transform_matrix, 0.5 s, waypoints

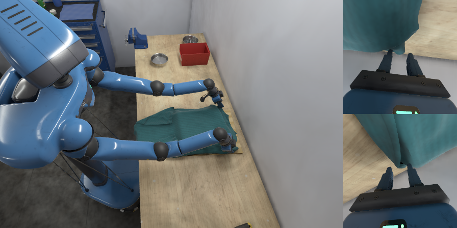R 828 -180 953, 53 2 -85, 31 92 22, 40. L 864 156 956, 54 -6 -84, 10 99 0, 40. Base. Camera 373 -624 1991, 11 57 -81, 99 -14 3
right matrix: -0.789 0.313 0.528 0.828 0.380 0.925 0.019 -0.180 -0.482 0.215 -0.849 0.953; gripper: 0.040
left matrix: -0.835 0.103 0.540 0.864 0.088 0.995 -0.055 0.156 -0.543 0.001 -0.840 0.956; gripper: 0.040
base: 0.000 0.000 0.000

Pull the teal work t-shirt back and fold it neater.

right matrix: -0.790 0.313 0.528 0.831 0.379 0.925 0.019 -0.182 -0.482 0.215 -0.849 0.947
left matrix: -0.832 0.104 0.546 0.865 0.085 0.995 -0.060 0.157 -0.549 -0.003 -0.836 0.950
